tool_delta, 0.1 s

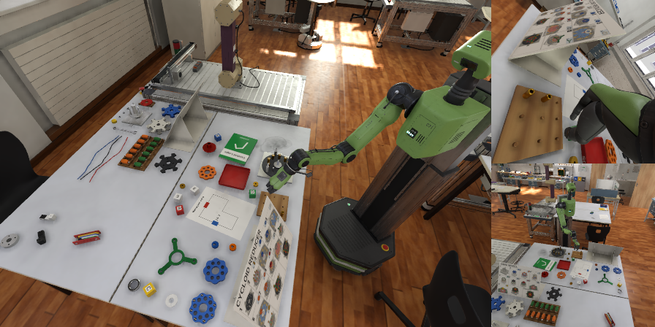R 167 963 702, -22 95 22, -71 0 -71, 8, tips 15 30 124, 15 63 125, 6 44 74, -10 40 66. Base. Camera 1789, 2 74 67, 100 -3 0

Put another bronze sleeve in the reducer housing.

R533530501494494483501t500500500i500500500m500500499r500500500 B500500500
